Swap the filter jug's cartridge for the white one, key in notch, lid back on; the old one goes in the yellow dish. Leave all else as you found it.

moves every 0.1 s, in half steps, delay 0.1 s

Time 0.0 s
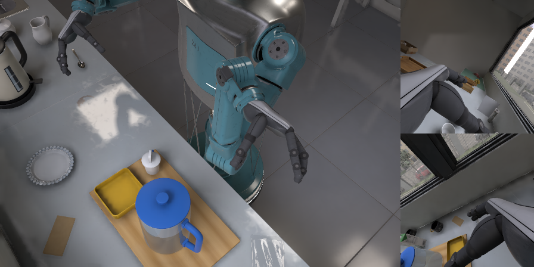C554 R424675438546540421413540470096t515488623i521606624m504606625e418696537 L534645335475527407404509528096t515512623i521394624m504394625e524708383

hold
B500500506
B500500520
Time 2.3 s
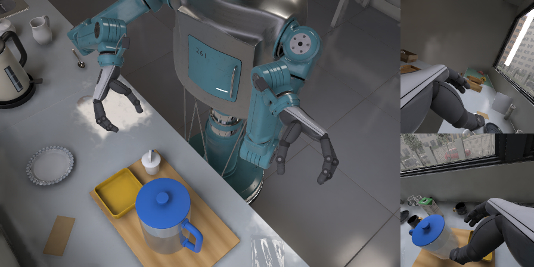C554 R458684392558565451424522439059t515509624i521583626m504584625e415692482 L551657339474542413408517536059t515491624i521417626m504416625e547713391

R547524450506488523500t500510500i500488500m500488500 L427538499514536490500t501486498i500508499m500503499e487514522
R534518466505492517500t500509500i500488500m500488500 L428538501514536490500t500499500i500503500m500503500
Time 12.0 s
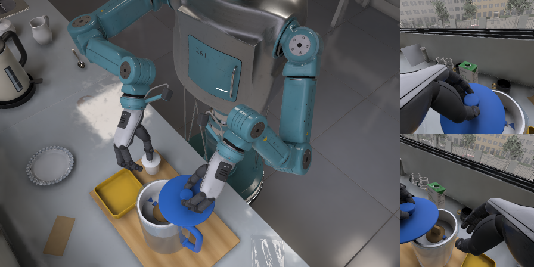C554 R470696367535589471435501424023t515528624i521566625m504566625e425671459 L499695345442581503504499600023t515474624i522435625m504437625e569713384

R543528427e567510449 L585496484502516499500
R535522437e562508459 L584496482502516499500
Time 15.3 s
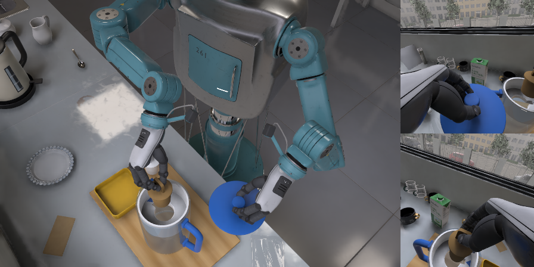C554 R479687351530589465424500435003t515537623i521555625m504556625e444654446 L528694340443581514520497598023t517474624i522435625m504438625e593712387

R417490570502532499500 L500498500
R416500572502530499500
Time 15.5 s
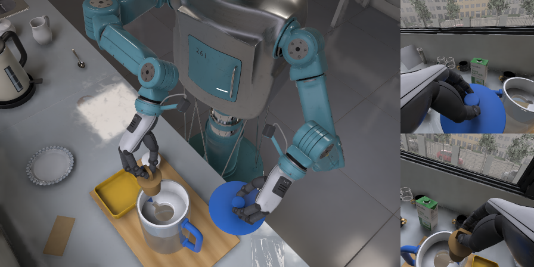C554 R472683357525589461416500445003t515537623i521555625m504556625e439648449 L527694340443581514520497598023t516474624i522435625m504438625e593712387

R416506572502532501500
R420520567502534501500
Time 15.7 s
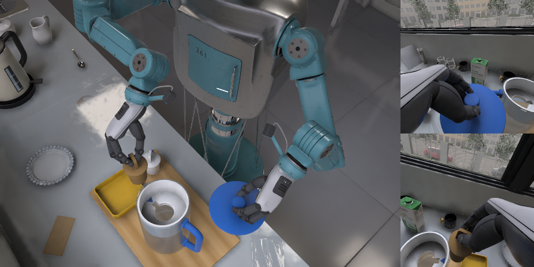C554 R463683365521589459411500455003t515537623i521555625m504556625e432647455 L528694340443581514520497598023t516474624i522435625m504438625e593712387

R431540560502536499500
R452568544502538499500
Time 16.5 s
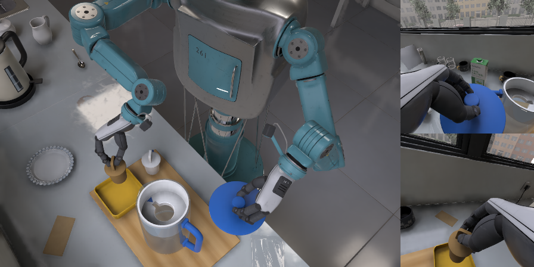C554 R446714378498589455400500504003t515537623i521555625m504556625e428662455 L528694340443581514520497598023t516474624i522435625m504438625e593712387

R502556499500516500500
R502528501501508502500
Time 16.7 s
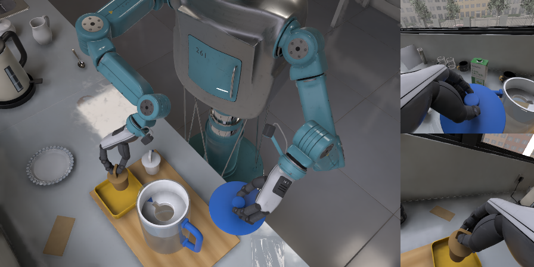C554 R446723378494589455401500514003t515537623i521555625m504556625e432668453 L528694340443581514520497598023t516474624i522435625m504438625e593712387

hold
hold
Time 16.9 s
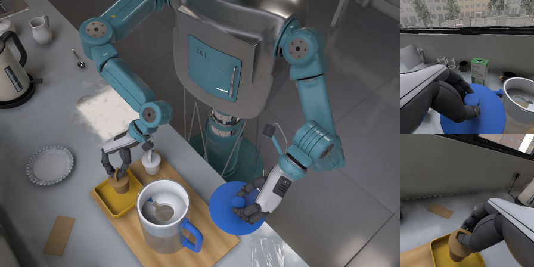C554 R446727378492589455401500517003t515537623i521555625m504556625e433670452 L528694340443581514520497598023t516474624i522435625m504438625e593712387

hold
R500514500
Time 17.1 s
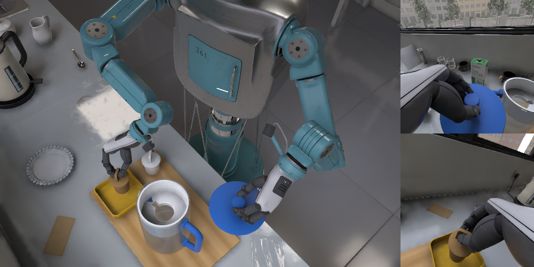C554 R446727378492589456401500517003t515537623i521555625m504556625e433670452 L528694340443581514520498598023t516474624i522435625m504438625e593712387

R500530500
R502538499
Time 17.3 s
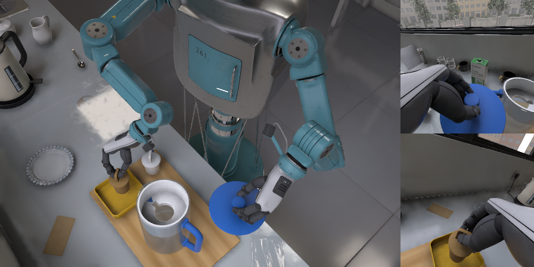C554 R446728378492589456401500517003t515537623i521555625m504556625e433670452 L528694340443581514520497598023t516474624i522435625m504438625e593712387

R502534499501500502500
R502528499
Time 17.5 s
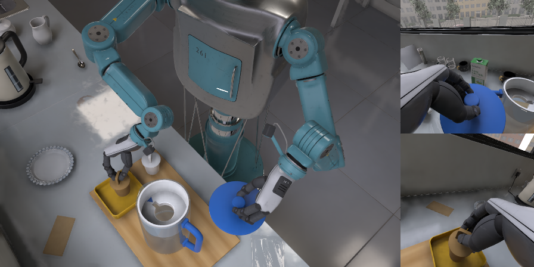C554 R446732378492589456401500517003t515537623i521555625m504556625e434673451 L528694340443581514520497598023t516474624i522435625m504438625e593712387

R500522500t501510497i500494498m500496499
R500514500t500503499i500498499m500499499
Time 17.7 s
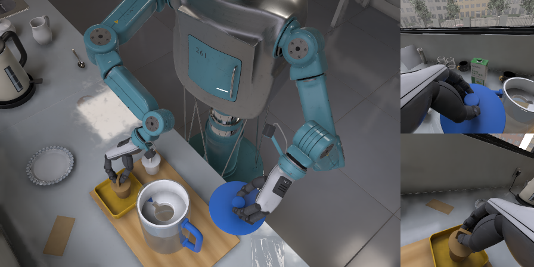C554 R446735378491589456401499517003t515537623i521555625m504556625e435674451 L528694340443581514520497598023t516474624i522435625m504438625e593712387

Rt500499500i500501500m500501500
Rt500499500i500501500m500502500
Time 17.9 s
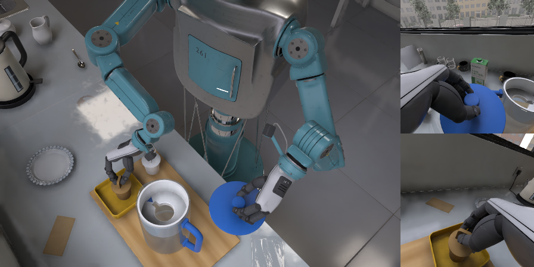C554 R446737378491589456401499517004t515537624i521556625m504556625e436675451 L528694340443581514520497598023t516474624i522435625m504438625e593712387

Rt500498500i500502500m500502500
Rt500498500i500503500m500503500
Rt500494500i500507500m500507500
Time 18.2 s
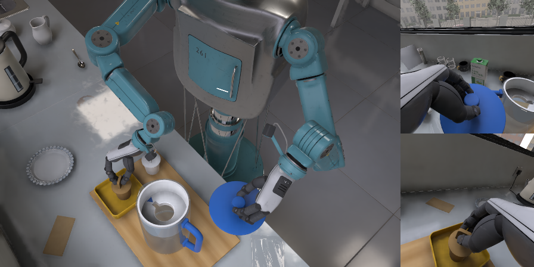C554 R447737378491589456401499517007t515535624i521557625m504558625e436675451 L528694340443581514520497598023t516474624i522435625m504438625e593712387

Rt500493500i500507500m500507500
Rt500495500
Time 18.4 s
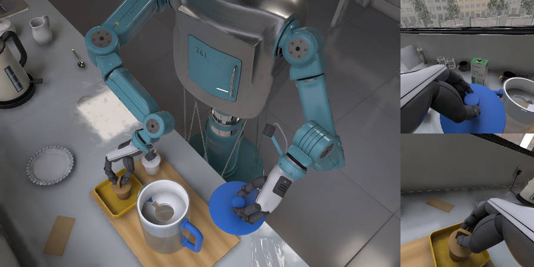C554 R446737378491589456401499517012t515533624i521560625m504560625e436675451 L528694340443581514520497598023t516474624i522435625m504438625e593712387

hold
Rt500499501i500501501
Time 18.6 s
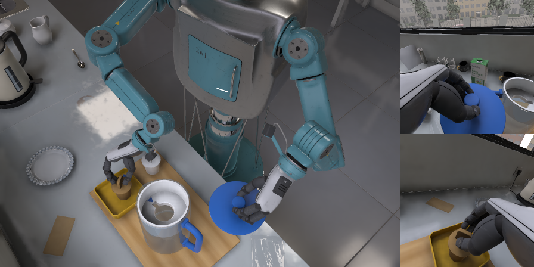C554 R446737378491589456401499517021t515529624i521564625m504565625e436675451 L528694340443581514520497598023t516474624i522435625m504438625e593712387

Ri500501501
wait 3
R501478502499500498500
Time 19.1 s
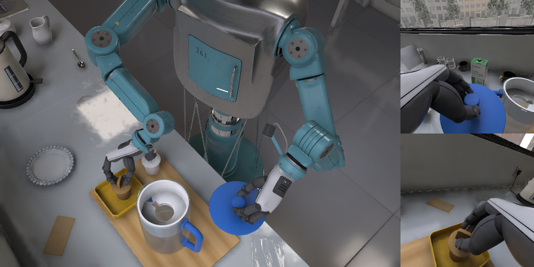C554 R446737378491589456401499517023t515528625i521566626m504565625e436675451 L528694340443581514520497598023t516474624i522435625m504438625e593712387

R503454505499498498500
R516436523499496498500
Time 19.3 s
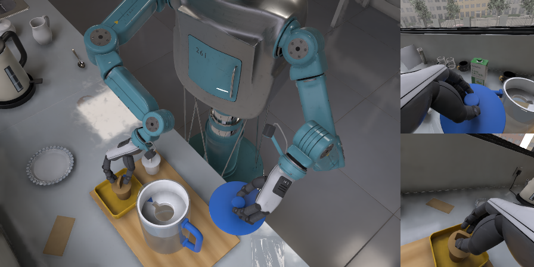C554 R446734378492589455401500517023t515528625i521566626m504565625e435674451 L528694340443581514520497598023t516474624i522435625m504438625e593712387

R532432541502492499500
R547448560504490499500
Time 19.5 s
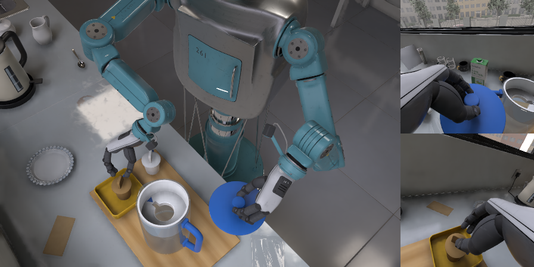C554 R449727381493589455401500515023t515528625i521566626m504565625e433671452 L528694340443581514520497598023t516474624i522435625m504438625e593712387

R556470572504490499500e487468507
R560494577504490499500e498464501
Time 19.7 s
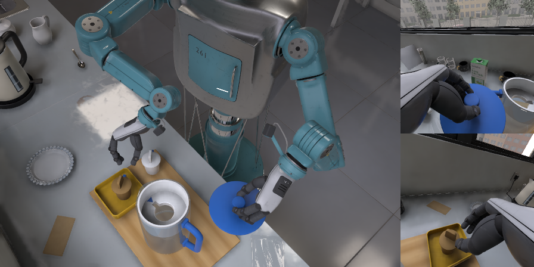C554 R454722388496590456401500511023t515528625i521566626m504565625e430667454 L528694340443581514520497598023t516474624i522435625m504438625e593712387

R557510576504490501500e507470494
R547514560504492501500e512486491 Lt500481495m500504499
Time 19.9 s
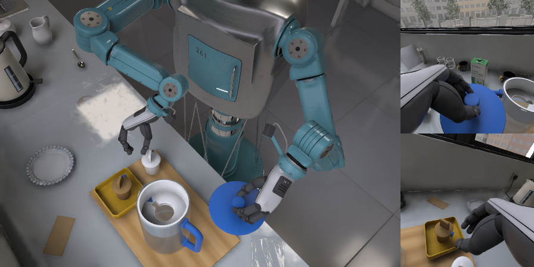C554 R461722396497590456400500507023t515528625i521566626m504565625e430663454 L528694340443581514520497598023t516474624i522435625m504438625e593712387

R532512541504494499500e509490494
R516506521e507492496
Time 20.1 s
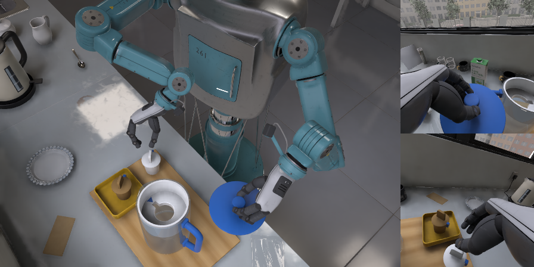C554 R465723402498590457400500504023t515528625i521566626m504565625e431661453 L528694340443581514520497598023t515474624i522435625m504437625e593712387

Re505496497
R502502501
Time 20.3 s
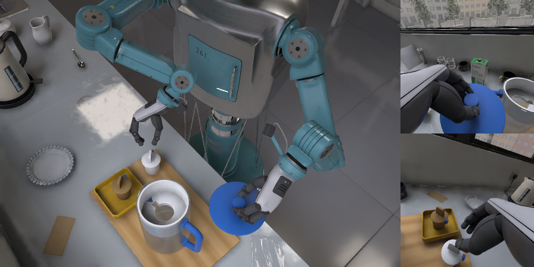C554 R466724404499591458400500504023t515528625i521566626m504565625e432660453 L528694340443581514520498598023t514474624i522435625m504437625e593712387

hold
R500502500t500501500i500498500 Lt503481495
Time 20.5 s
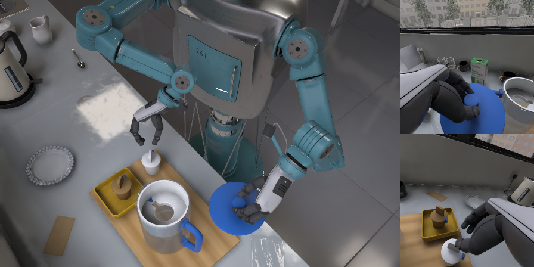C554 R467724404499591458400500504023t515528625i521566626m504565625e432660452 L528694340443581514520497598023t514474624i522435625m504437625e593713387

R503520497m500499501
R507538494500502500500i500499500
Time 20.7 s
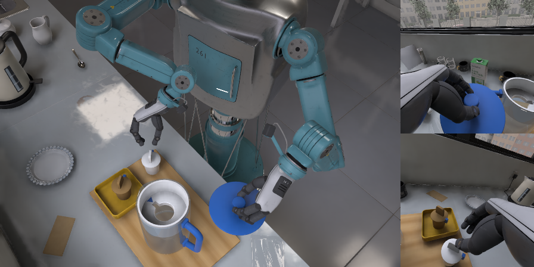C554 R467724404499591458400500504022t515528625i521565626m504565625e432660452 L528694340443581514520498598023t515474624i522435625m504437625e593712387

R506548492m500499500
R502548491t500504500i500496500m500497500
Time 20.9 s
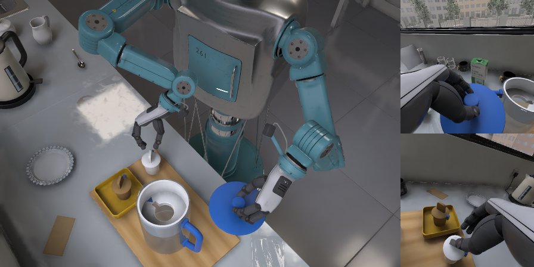C554 R467729403498591458400500504021t515529625i521564626m504565626e433663451 L528694340443581514520497598023t515474624i522435625m504437625e593712387

R500542494t500506500i500494500m500494500
R500534494i500493500
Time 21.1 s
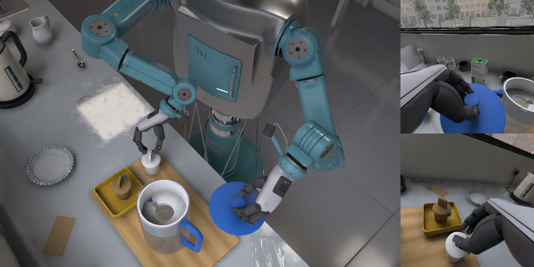C554 R467734402498591458400500505018t515530625i521563626m504563626e434666451 L528694340443581514520497598023t515474624i522435625m504437625e593712387

R501520496t500506500i500493500m500494500
Rt500505500i500493500m500494500
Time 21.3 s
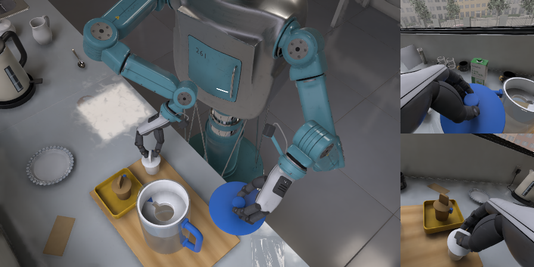C554 R467737401498591458400500505010t515534625i521558626m504559626e435668450 L528694340443581514520497598023t515474624i522435625m504437625e593712387

R500500500t500505499i500493499m500494499
Rt500503499i500496499m501498499
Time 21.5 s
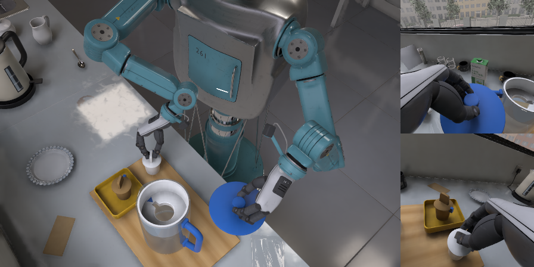C554 R468738401498591458400500504006t515536625i521556627m504556626e435669450 L528694340443581514520497598023t515474624i522435625m504437625e593712387

Rt501510497i500493497m501498498
Rt502516495i499491496m501497498
